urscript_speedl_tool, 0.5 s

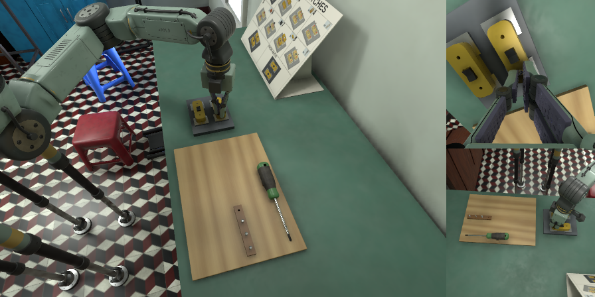R -20 497 513, 0 100 0, 98 0 -20, 6. Camera 552, -2 81 59, 100 2 0

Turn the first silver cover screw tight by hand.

speedl(in_tool([0.001, -0.001, 0.000, 0.00, 0.00, 0.05]), a=5)
rq_move(211)
